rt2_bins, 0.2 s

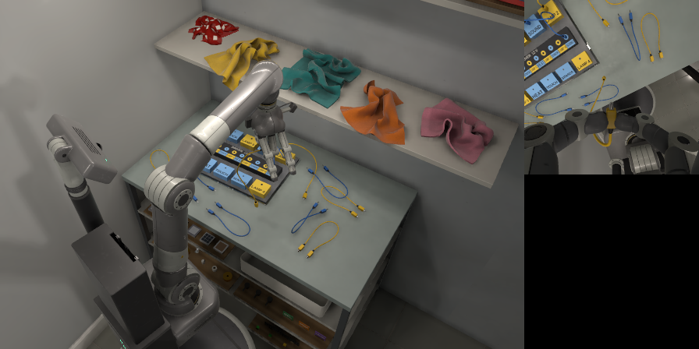R 475 37 372, 0 1 -100, -31 -95 -1, 6, tips 0 -16 157, 30 126 156, 0 13 159, -30 126 155. Base. Camera -233 -691 1381, 46 48 -74, 73 -69 0

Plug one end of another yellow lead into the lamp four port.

0 128 127 128 127 129 127 255 128 128 128 128 128 128 128 128 128 128 128 128 128 128 128
